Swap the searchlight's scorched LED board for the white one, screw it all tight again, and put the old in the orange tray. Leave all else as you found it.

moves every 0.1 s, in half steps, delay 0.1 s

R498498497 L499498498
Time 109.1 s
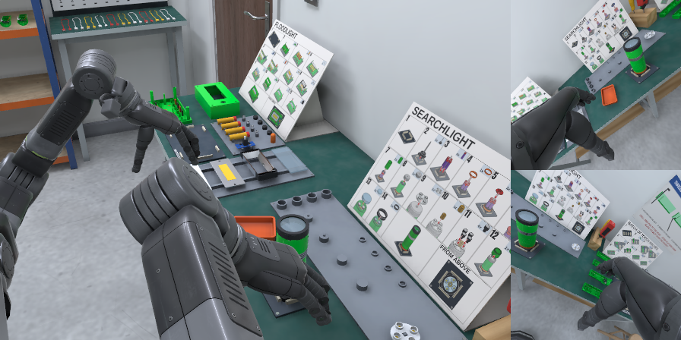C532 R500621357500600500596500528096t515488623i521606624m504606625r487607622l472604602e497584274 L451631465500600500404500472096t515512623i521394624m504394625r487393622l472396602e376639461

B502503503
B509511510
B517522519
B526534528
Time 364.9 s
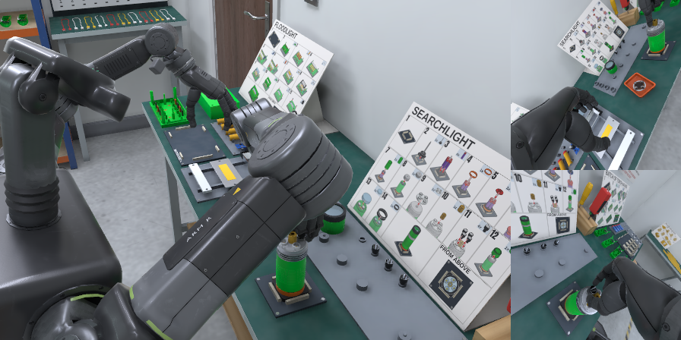C532 R518649431500600500570500429010t515528624i515565625m507542570r490541562l479539558e510580375 L470635517499600500401499515067t515494624i521412626m504412626r487412622l472410609e378620514

R499492498m499500502r500500502l500500502
R499484498r500500502
R501472497m500501502
R503462498r500499501
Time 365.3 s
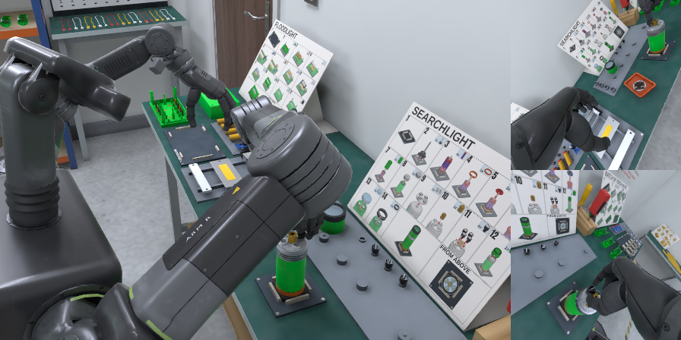C532 R518647432500600500570500429010t515528624i515565625m506542572r490541565l478539559e510579375 L470635517499600500401499515067t515494624i521412626m504412626r487412622l472410609e378620514

R520466509500494500500r500499501
R547486523500482500500m500501501
R572510538500468500500m500501501
R585528544500456500500
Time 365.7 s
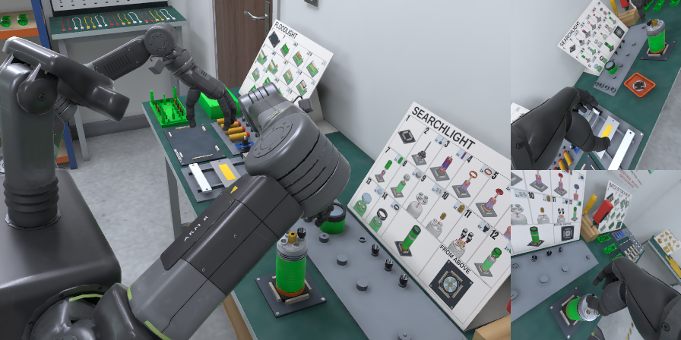C532 R524642435500600500575500434011t515528624i515565625m506543574r490540566l478539560e509578374 L470635517499600500401500515067t515494624i521412626m504412626r487412622l472410609e378620514

R590536548500446500500e520534506
R593540549502442499500e522536505
R592538547502446499500
R592540547502452499500
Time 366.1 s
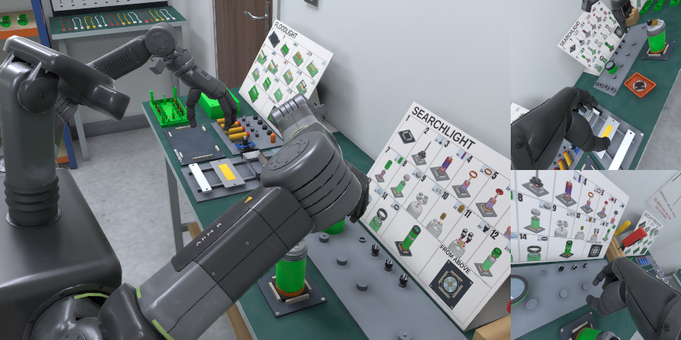C532 R542650445499600499594500465011t515528624i515565625m506544574r490540566l478539560e513585376 L470635517499600500401499515067t515494624i521412626m504412626r487412622l472410609e378619514

R589548546502466499500
R581560544
R559570532
R532574518
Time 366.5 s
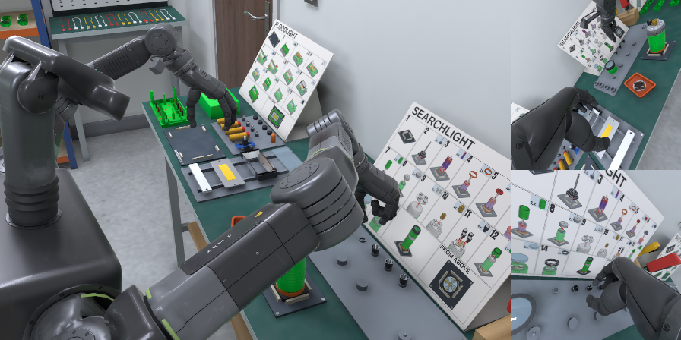C532 R559660455499600499599501484011t515528624i515565625m506544574r490540566l478539560e516597381 L470635517499600500401499515067t515494624i521412626m504412626r487412622l472410609e378619514

R510564505
R499546498502498499500
R498526497e507522503
R500514496e506518499
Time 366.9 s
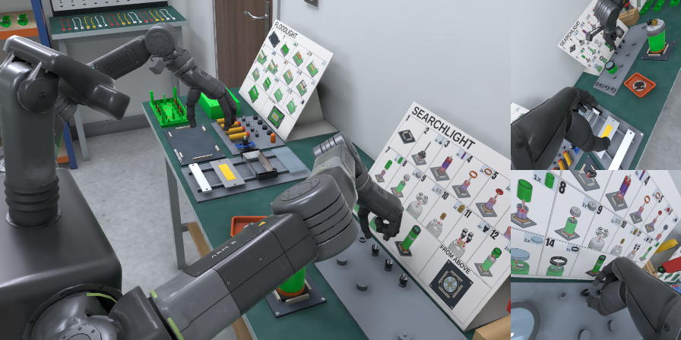C532 R562672456499600499599500485011t515528624i515565625m506544574r490540566l478539560e517606385 L470635517499600500401499515067t515494624i521412626m504412626r487412622l472410609e378619514

R499506498e504518500
R499500498
hold
hold
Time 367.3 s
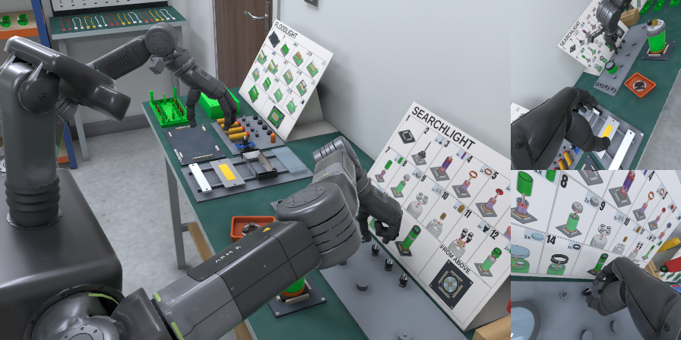C532 R562674456500600500599500485011t515528624i515565625m506544574r490540566l478539560e518608384 L470635517499600500401499515067t515494624i521412626m504412626r487412622l472410609e378620514

hold
R501508497
R501516497502500499500
R498524497
R498522497t500502500i500498500
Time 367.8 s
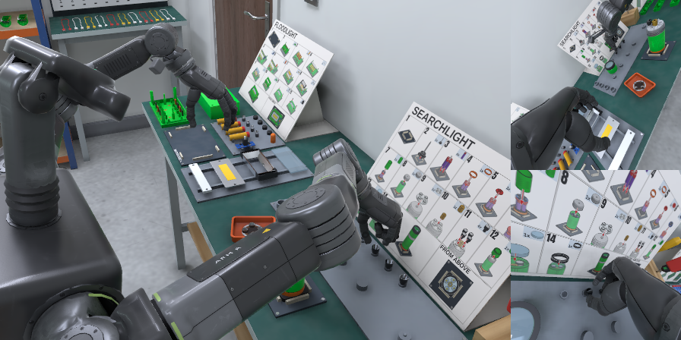C532 R562676456500600500599500485011t515528624i515565625m506544574r490540566l478539560e518610384 L470635517499600500401499515067t515494624i521412626m504412626r487412622l472410609e378620514

R498518497t499504500i500495500
R501510497
Rt499503500i500495500
Rt500503500
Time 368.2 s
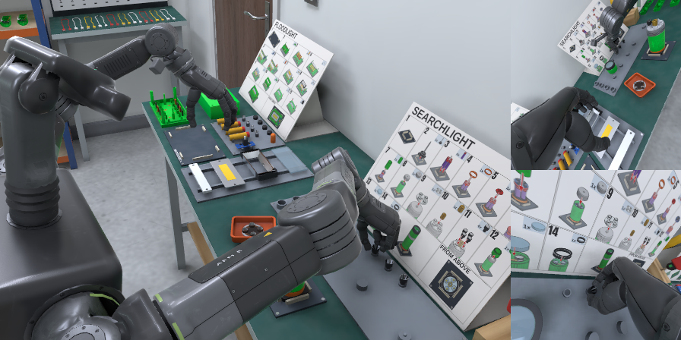C532 R562680456500600500599500485006t515531624i515561626m506544574r490540566l478539560e519611384 L470635517499600500401499515067t515494624i521412626m504412626r487412622l472410609e378620514

Rt500501500
Rt501505499i501494498m500500498r500500498l501500498
Rm500500497r500500497
Rt501507498i501493498m500500497l501500497
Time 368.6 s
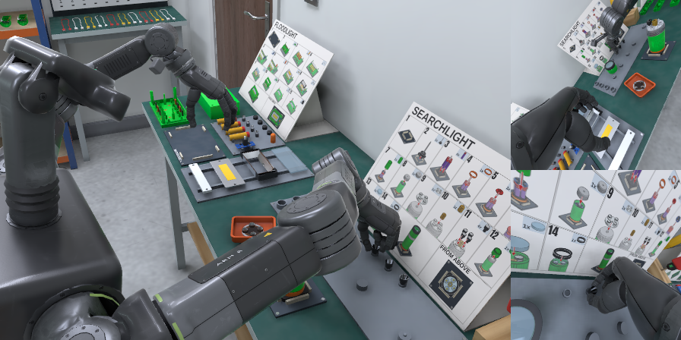C532 R562680456500600500599500485005t515532624i516559625m506544573r490540565l479539559e518611384 L470635517499600500401499515067t515494624i521412626m504412626r487412622l472410609e378620514

Rt501508498m500500497r500500497
Rm500500497r500500497l501500497
Rt501507498m500500497
R499494498i501493498m500500497r500501497l500501498
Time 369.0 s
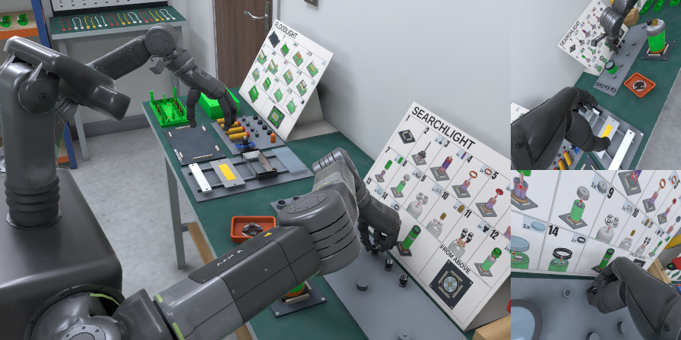C532 R562680456500600500599500485004t515532624i516559626m506544570r490540561l479539556e518611384 L470635517499600500401499515067t515494624i521412626m504412626r487412622l472410609e378620514

R499486498
R498474497m500500497l500501499
R498462497
R497444495
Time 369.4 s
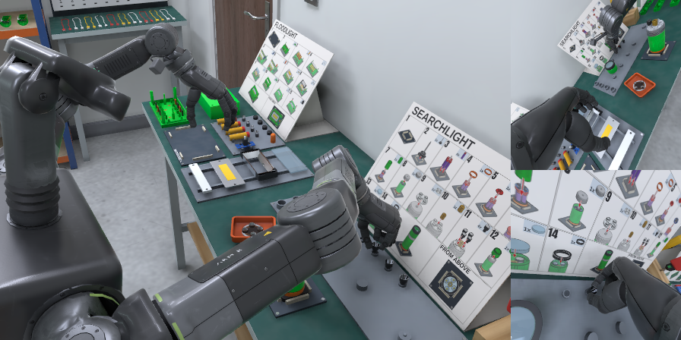C532 R562677456500600500599500485004t515532624i516559626m507544566r490541559l479540554e518609384 L470635517499600500401499515067t515494624i521412626m504412626r487412622l472410609e378620514

R491426494
R473414483
R447414471
R426424459500508500500
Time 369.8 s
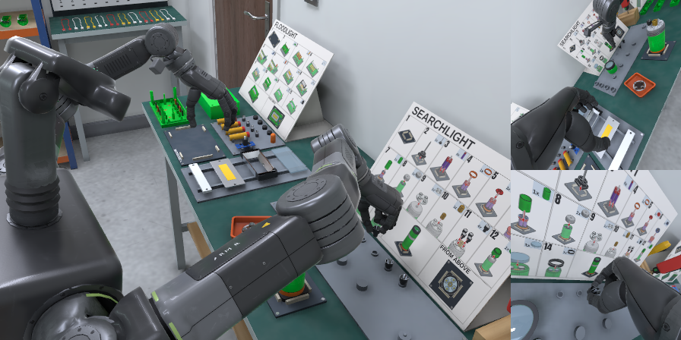C532 R559662455500600500599500485004t515532624i516559626m507544566r490541559l479540554e518599379 L470635518499600500401499515067t515494624i521412626m504412626r487412622l472410609e378620514

R412436451498522501500
R403446449498534501500
R401448448498544501500
R401448448498550501500e472454501
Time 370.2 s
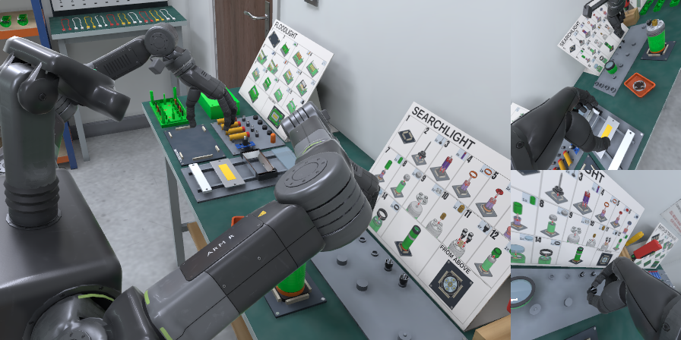C532 R544651447501600500596500472004t515532624i516559626m507544566r490541559l479540554e517590374 L470635517499600500401499515067t515494624i521412626m504412626r487412622l472410609e378620514

R402448447499552503500e467452504
R403450449499548503500e457442503
R402452447498544501500e448434499
R413472453498536501500e451442500
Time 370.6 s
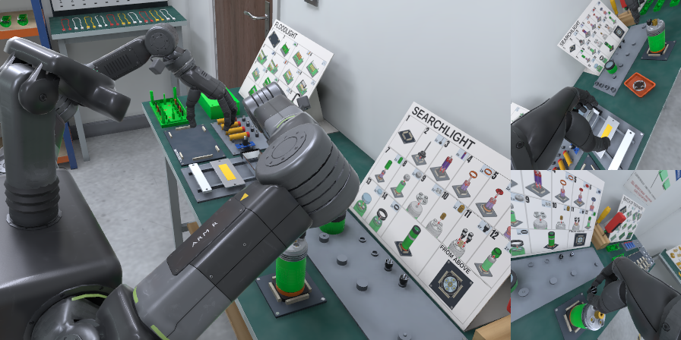C532 R522640435500600501579500439004t515532624i516559626m507544566r490541559l479540554e508576373 L470635517499600500401499515067t515494624i521412626m504412626r487412622l472410609e378620514

R432508462498524501500t500506499r500501499l500501499e472472503
R460534477499512503500e492498510
R485540490e505512511
R496530498
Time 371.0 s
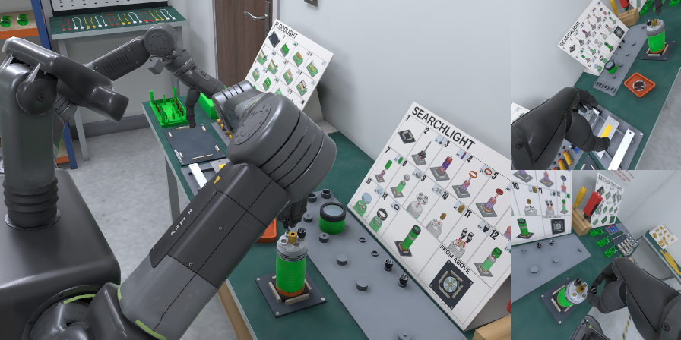C532 R510642429500600500570500428004t515532624i516559625m507544565r490542558l478541553e505573373 L470635517499600500401499515067t515494624i521412626m504412626r487412622l472410609e378620514

R498518497
R498506497
hold
hold
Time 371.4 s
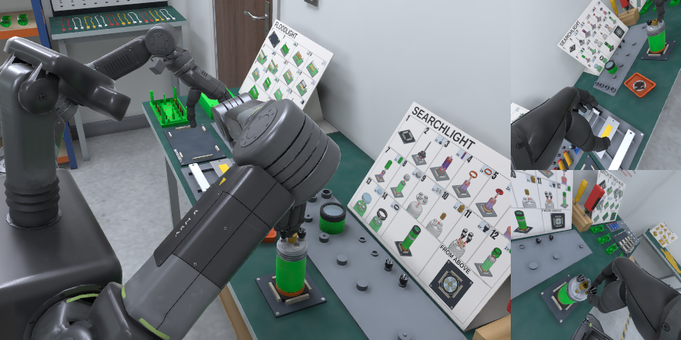C532 R510645429500600500570500428004t515532625i516559625m507544565r490542558l478541553e506574374 L470635517499600500401499515067t515494624i521412626m504412626r487412622l472410609e378620514

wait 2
R499500498t500509497i501492498
R500504496t501512496i502490497m500501499r500501499l500500499
R500508496t501512496i502489496m500501498r500501498
R500508496t502512497i502488496
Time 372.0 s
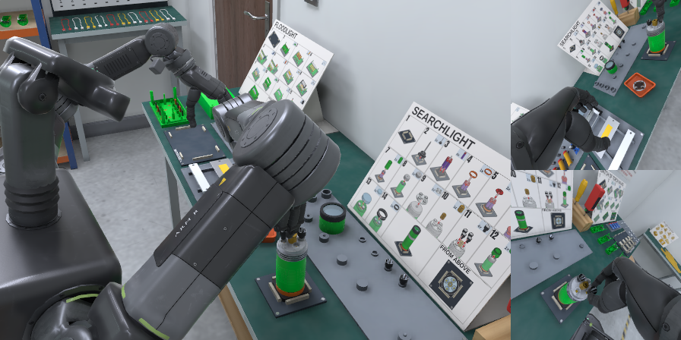C532 R510646429500600500570500428003t514533624i516559626m507545565r490542558l478541552e506574374 L470635517499600500401499515067t515494624i521412626m504412626r487412622l472410609e378620514

R501508497l500500499
R501510497m500500499
R501510497
hold
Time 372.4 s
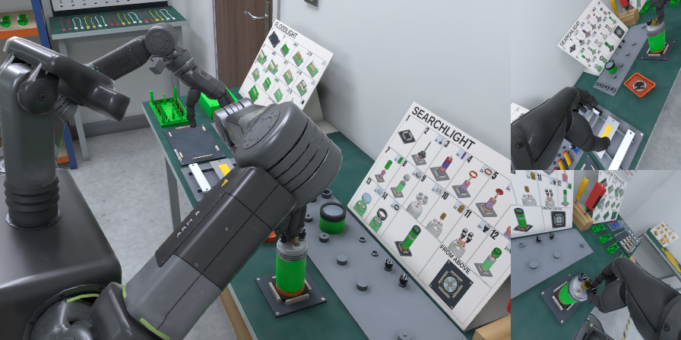C532 R510648429500600500570500428004t515533624i516559626m507545563r490543556l478541551e506575374 L470635517499600500401499515067t515494624i521412626m504412626r487412622l472410609e378620514

R498500497
hold
hold
hold
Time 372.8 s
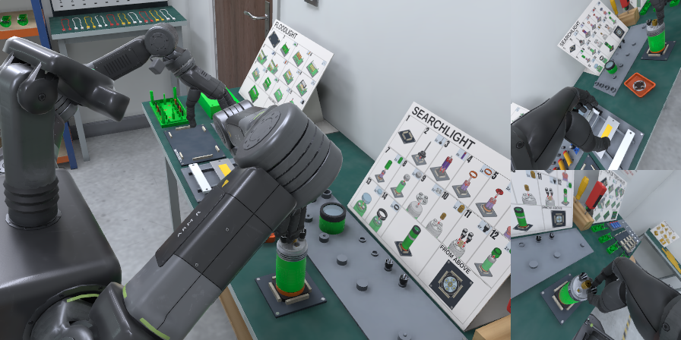C532 R510648429500600500570500428004t515533624i516559626m507545563r490543556l478541551e506575374 L470635517499600500401499515067t515494624i521412626m504412626r487412622l472410609e378620514

Rt501506498i501494498
Rt499500500i500499500
Rt500499500i500501500
Rt500499500i500502500
Rt501498500i500502500
Rt500497500i499503500
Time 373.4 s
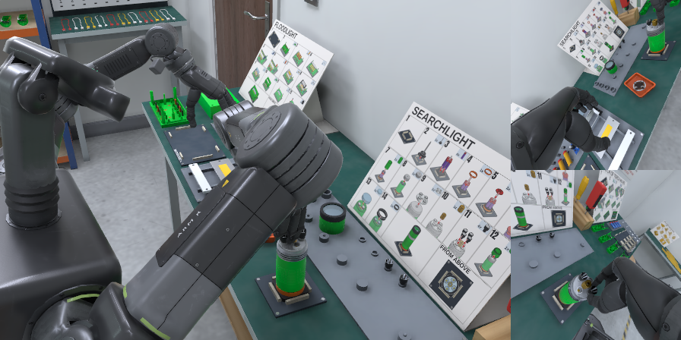C532 R510649429500600500570500428007t514531625i516561626m507545563r490543556l478541551e507575374 L470635517499600500401499515067t515494624i521412626m504412626r487412622l472410609e378620514

Rt500496500i499505500m500498503r500499502l500499501
Rt500498500i499504500m500499504r500498506l501498505
Rm500499508r500499505
Rt500501500m500501505r500499503
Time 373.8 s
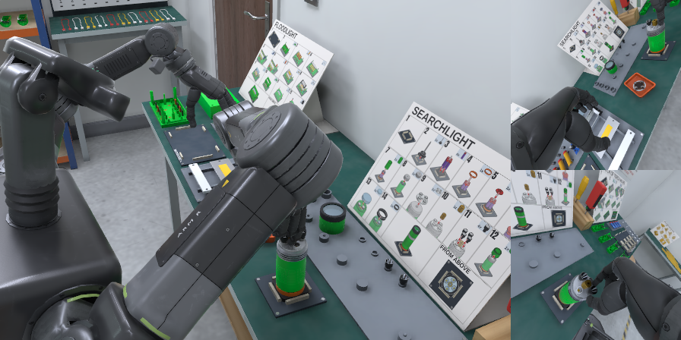C532 R510649429500600500570500428012t515527625i515565626m507544566r490541560l478540554e506575374 L470635517499600500401499515067t515494624i521412626m504412626r487412622l472410609e378620514

Rm500500503r500500502l500500502
Rm500500502r500500502l500500502
Rr500500502
Rm499500502r500500502l500500502
Rm499500502r500500502
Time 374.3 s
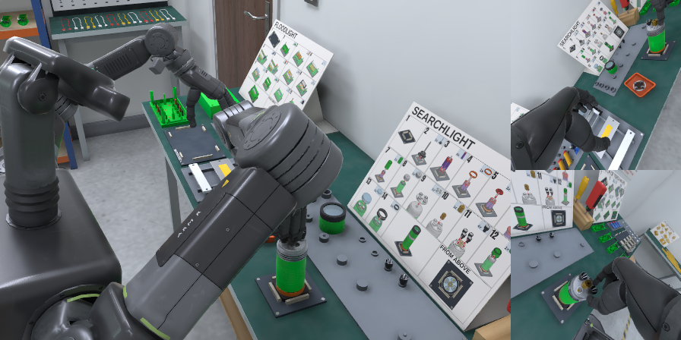C532 R510649429500600500570500428011t515528625i515566626m506543572r490541564l478539558e506575374 L470635517499600500401499515067t515494624i521412626m504412626r487412622l472410609e378620514

Rm500500502l501500502
R501490497m500500502r500499501
R501478497r500499501
R502464499
R510460501500496500500
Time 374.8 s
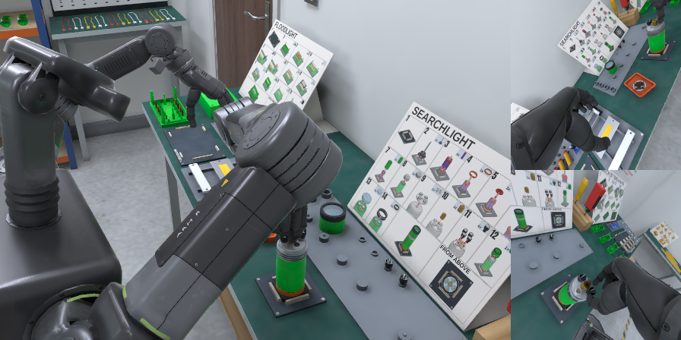C532 R510645429500600500570500428011t515528625i515566626m506543574r490540566l479539560e506574374 L470635517499600500401499515067t515494624i521412626m504412626r487412622l472410609e378620514

R537474508500480500500
R568494515500462500500
R587514520502444499500
R593526523502432499500e536522467
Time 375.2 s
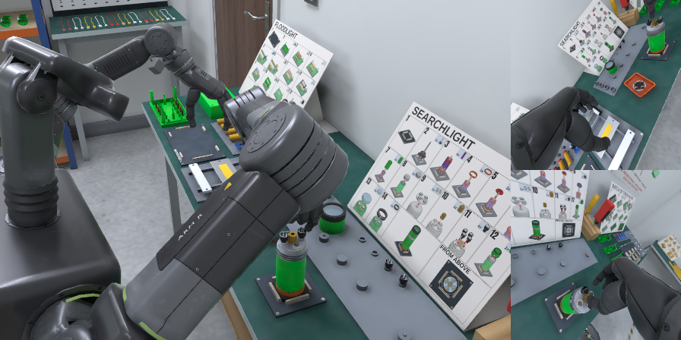C532 R522643432500600500584500446011t515528625i515566626m506543574r490540566l479539560e510576370 L470635517499600500401499515067t515494624i521412626m504412626r487412622l472410609e378620514

R588530521502428499500e536522459
R585528521502426499500
R583528522502426499500
R585528521502428499500
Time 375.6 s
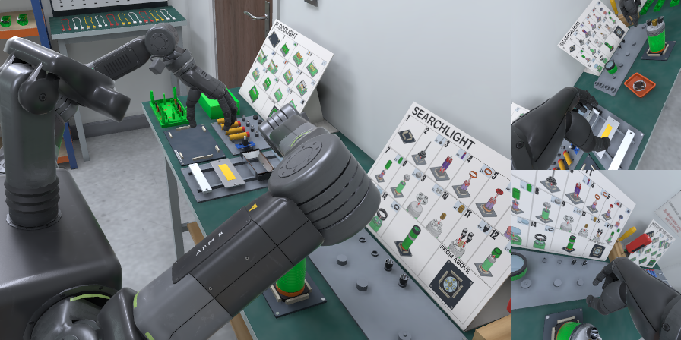C532 R539649437499600500600501494011t515528625i515566626m506543574r490540566l479539560e518581361 L470635517499600500401499515067t515494624i521412626m504412626r487412622l472410609e378620514

R593532523502430499500
R599536524502438499500
R599548524502460499500
R585558521503482498500
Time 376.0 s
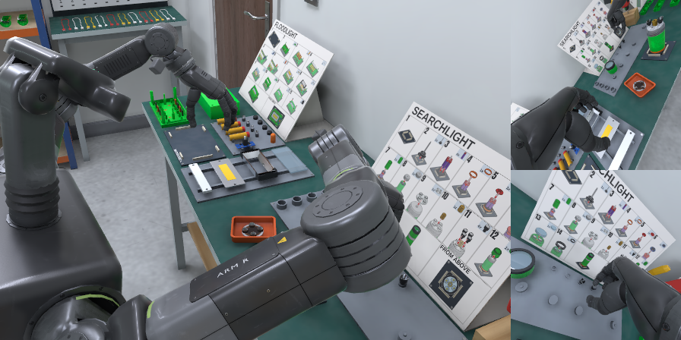C532 R559657442499600499594501534011t515528625i515566626m506543574r490540566l479539560e525593356 L470635517499600500401499515067t515494624i521412626m504412626r487412622l472410609e378620514

R556570515
R527572507
R507558500e506528517
R499540498e502514511
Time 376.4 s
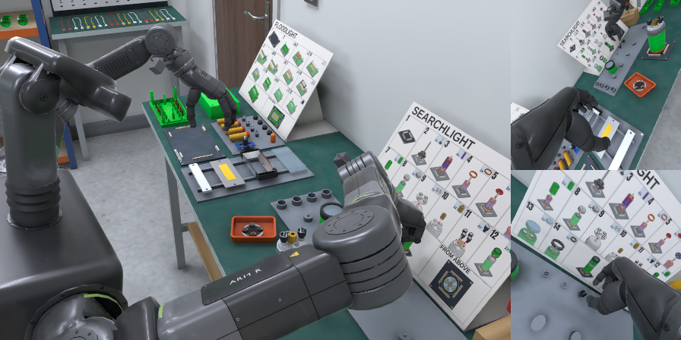C532 R567669445500600500593500536011t515528625i515566626m506543574r490540566l479539560e527600359 L470635518499600500401499515067t515494624i521412626m504412626r487412622l472410609e378620514

R498522497
R499512498
hold
hold
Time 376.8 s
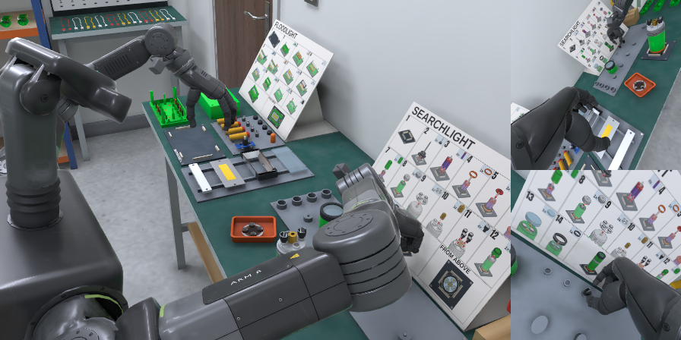C532 R567674445500600500593500536011t515528625i515566626m506543574r490540566l479539560e528602360 L470635517499600500401499515067t515494624i521412626m504412626r487412622l472410609e378620514

R498498497
hold
hold
R501506497
R501516497
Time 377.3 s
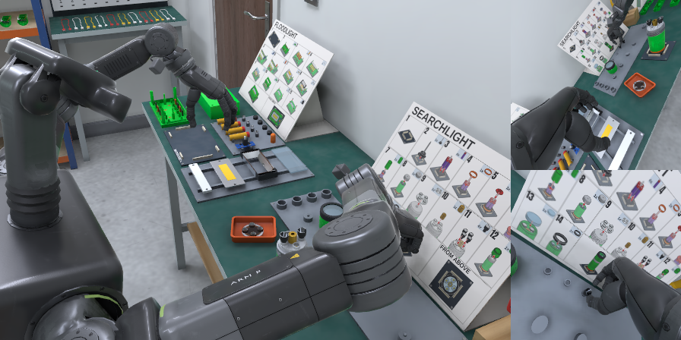C532 R567674445500600500593500536011t515528625i515566626m506543574r490540566l479539560e528602360 L470635517499600500401499515067t515494624i521412626m504412626r487412622l472410609e378620514

R499522498
R499520498t500504500i500495500
R499516498t501506500i501493500
R501512497
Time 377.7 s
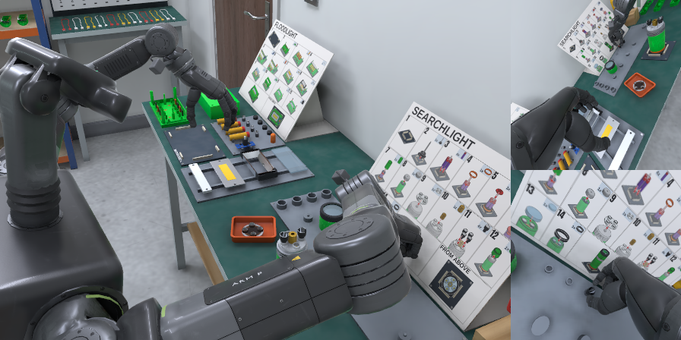C532 R567678445500600500593500536009t515530625i515564626m506543574r490540566l479539560e528605361 L470635517499600500401499515067t515494624i521412626m504412626r487412622l472410609e378620514

Rt501504499i501495499l500500499
Rt500507497i501492497m500500497r500500498l500500498
Rt500507498r500500497l500500497
Rt500508498m500500497
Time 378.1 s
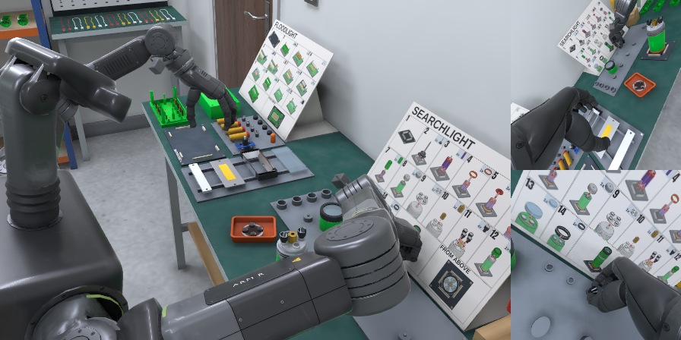C532 R567680445500600500593500536004t515532624i516560625m506544573r490540565l479539559e528605361 L470635517499600500401499515067t515494624i521412626m504412626r487412622l472410609e378620514

Rm500500497r500500497l500500497
Rm500500497r500500497
Rm500500497l500501498
Rm500500497r500501498l500501498
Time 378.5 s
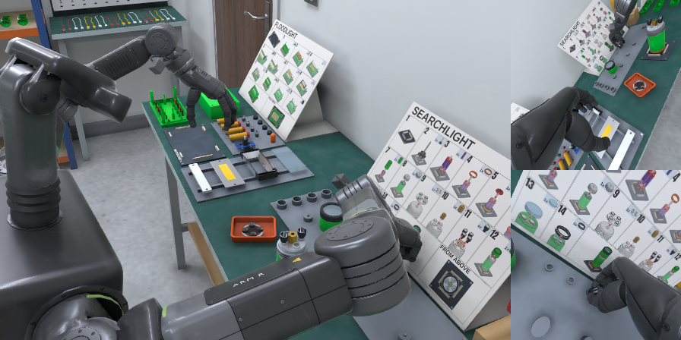C532 R567680445500600500593500536004t515533624i516560625m506544569r491540561l479539555e528605361 L470635517499600500401499515067t515494624i521412626m504412626r487412622l472410609e378620514

hold
R499494498m500500497r499501498l500501498
R499486498
R499476498
R498464497
